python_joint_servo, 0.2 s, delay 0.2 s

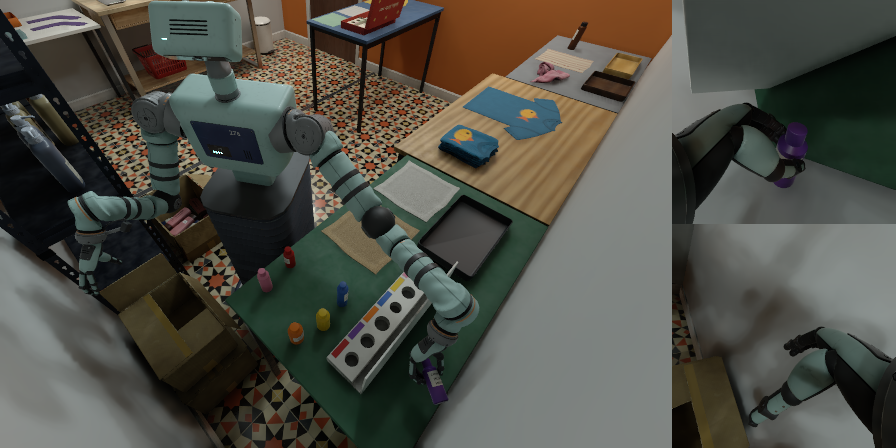R joints 20 8 9 123 51 -124 45, 467 -259 94, 0 0 -100, 100 0 0, 81, tips 13 -10 103, 18 89 104, 3 90 105. L joints 35 49 32 49 80 -96 -91, 517 642 71, 40 45 -80, -41 87 28, 29, tips 13 -18 104, 17 -59 105, 3 -60 105. Torso joints 251. Base. Camera 749 458 848, -63 -13 -77, -22 98 1
right.servo_j([0.355, 0.139, 0.149, 2.147, 0.884, -2.157, 0.781])
right.gripper.move(0.081)
right.move_thumb(0.013, -0.010, 0.103)
right.move_index(0.018, 0.089, 0.104)
right.move_middle(0.003, 0.090, 0.105)
left.servo_j([0.609, 0.851, 0.552, 0.856, 1.395, -1.678, -1.580])
left.gripper.move(0.029)
left.move_thumb(0.013, -0.018, 0.104)
left.move_index(0.017, -0.059, 0.105)
left.move_middle(0.003, -0.060, 0.105)
torso.move(0.251)
base.move(0.000, 0.000, 0.000)

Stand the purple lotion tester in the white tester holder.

left.servo_j([0.647, 0.898, 0.623, 0.934, 1.497, -1.851, -1.264])
left.gripper.move(0.014)
left.move_thumb(0.015, -0.043, 0.095)
left.move_index(0.017, -0.043, 0.100)
left.move_middle(0.003, -0.050, 0.102)
